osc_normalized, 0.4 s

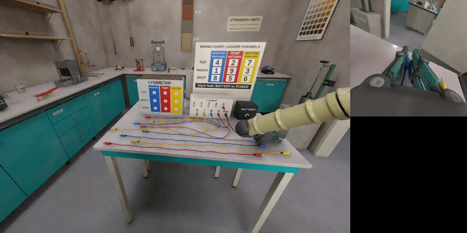R 777 -488 879, 22 -92 -33, -97 -24 0, 12. Base. Camera 141 9 1318, 88 9 -47, 10 -99 0

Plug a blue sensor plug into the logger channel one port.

[-0.015, 0.030, 0.281, -0.003, -0.001, 0.029, 1.00, 0.000, 0.000, 0.000]
